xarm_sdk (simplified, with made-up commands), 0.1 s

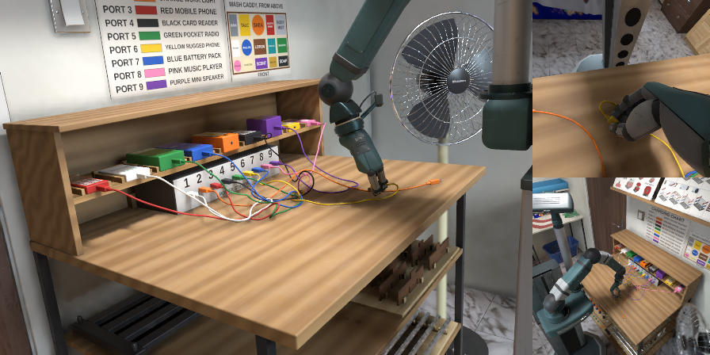R 54 459 812, 51 8 -85, -63 -64 -44, 5, tips 15 34 124, 25 55 125, 7 54 125. Base. Camera -895 12 1117, 76 61 -25, 61 -79 -8
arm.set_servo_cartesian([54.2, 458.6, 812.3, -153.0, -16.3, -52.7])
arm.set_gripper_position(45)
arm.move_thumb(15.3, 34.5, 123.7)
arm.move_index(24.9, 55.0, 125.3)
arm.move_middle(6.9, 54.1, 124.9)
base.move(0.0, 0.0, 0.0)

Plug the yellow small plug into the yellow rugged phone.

arm.set_servo_cartesian([46.9, 468.1, 810.4, -161.8, -17.8, -36.2])
arm.set_gripper_position(0)
arm.move_thumb(17.6, 48.4, 118.9)
arm.move_index(22.5, 48.7, 123.4)
arm.move_middle(5.6, 47.2, 121.5)
base.move(0.2, 0.0, 0.0)
